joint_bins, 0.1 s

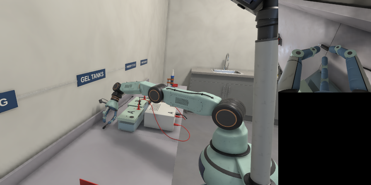R joints 22 73 21 42 88 73, 661 -115 43, 11 63 -77, -14 -76 -64, 28, tips 0 -22 147, 19 11 146, -19 11 147. Torso joints 220. Base. Camera 163 737 542, 28 -91 -29, -95 -31 3

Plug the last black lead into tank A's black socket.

126 130 128 128 125 128 51 128 128 128 128 128 128 128 128 128 128 128 128 128
